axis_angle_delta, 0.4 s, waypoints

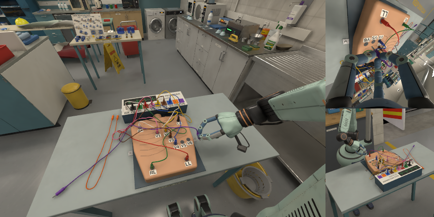R 286 -22 157, 22 68 -70, 17 68 72, 9, tips 0 -18 146, 8 3 145, -10 0 145. Base. Head -13 46. Camera 57 191 587, 68 -16 -72, -22 -97 0

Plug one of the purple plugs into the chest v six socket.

position: 0.2 10.8 0.4; rotation: -0.88 0.36 -0.31 26.4; gripper: 0.0; index: -1.4 -0.4 -0.8; middle: 1.5 0.0 -0.8
head: 0.1 0.0
